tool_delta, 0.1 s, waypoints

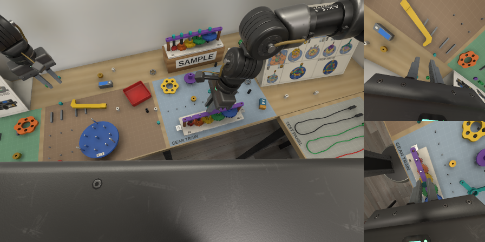R 98 513 294, -25 97 -4, -16 0 99, 13. L -487 501 394, 0 100 0, -76 0 -65, 25. Base. Camera 629, 0 91 42, 100 0 0

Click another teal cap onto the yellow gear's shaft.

R493499510500500502487 L490529523500500528500 B500500499
